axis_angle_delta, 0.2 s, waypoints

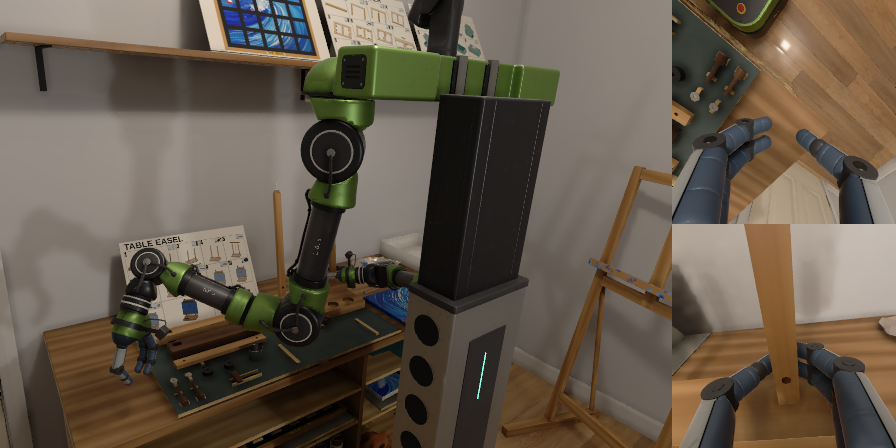R 613 -204 102, 96 0 -28, 0 -100 -1, 9, tips 0 -13 145, 12 13 146, -12 13 146. L 306 565 144, 0 0 -100, -57 82 0, 26, tips 0 22 145, 12 -21 146, -12 -21 147. Base. Camera -619 762 773, 75 -59 -29, -61 -79 6

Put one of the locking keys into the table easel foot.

right position: -0.1 0.0 -0.6; gripper: 0.0; thumb: 0.0 1.1 -0.4; index: 0.0 -0.9 -0.3; middle: 0.0 -0.9 -0.3
left position: 0.0 0.0 0.0; gripper: 2.6; thumb: 0.0 0.0 0.0; index: 0.0 0.0 0.0; middle: 0.0 0.0 0.0
